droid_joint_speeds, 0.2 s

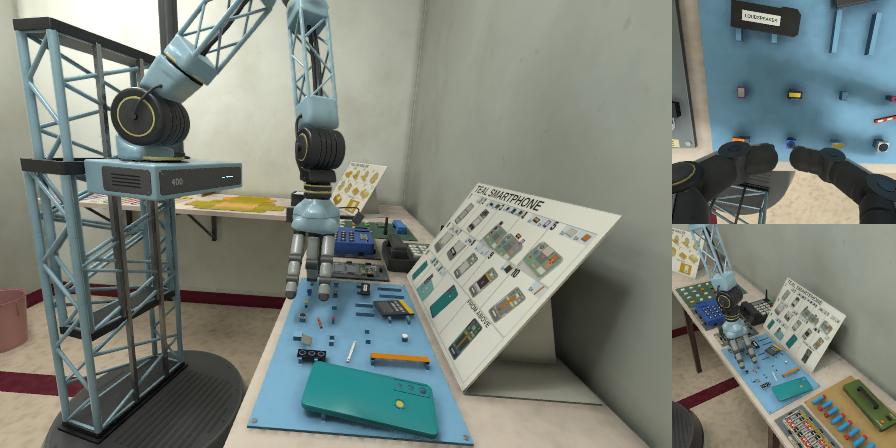R joints -13 37 -22 131 41 17 32, 534 -63 42, 1 -4 -100, 23 -97 4, 10, tips 0 -18 158, 30 124 157, 0 15 160, -30 124 157. Torso joints 531. Camera 740 -684 314, -25 94 -22, 96 27 6

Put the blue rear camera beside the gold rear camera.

[0.26, 0.02, 0.16, 0.02, 0.05, -0.09, -0.20, 0.93, 0.000, 0.000, 0.000, 0.000, 0.000, 0.000, 0.000, 0.000, 0.000, 0.000, 0.000, 0.000, 0.000]
